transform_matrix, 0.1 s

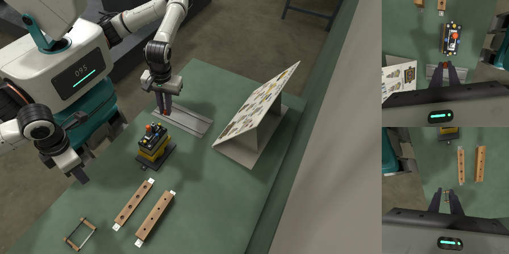R 346 -249 228, 0 0 -100, 97 -26 0, 24. L 401 106 207, 0 1 -100, -96 -27 0, 16. Base. Camera 781 -351 882, -31 52 -80, 86 52 1
right matrix: 0.258 0.966 0.001 0.346 0.966 -0.258 -0.001 -0.249 0.000 0.001 -1.000 0.228; gripper: 0.024
left matrix: 0.267 -0.964 0.000 0.401 -0.964 -0.267 0.006 0.106 -0.005 -0.002 -1.000 0.207; gripper: 0.016
base: 0.000 0.000 0.000

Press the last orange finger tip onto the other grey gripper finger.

right matrix: 0.258 0.966 0.001 0.346 0.966 -0.258 0.000 -0.249 0.001 0.001 -1.000 0.228
left matrix: 0.266 -0.964 0.002 0.390 -0.964 -0.266 -0.002 0.063 0.002 -0.001 -1.000 0.220; gripper: 0.008
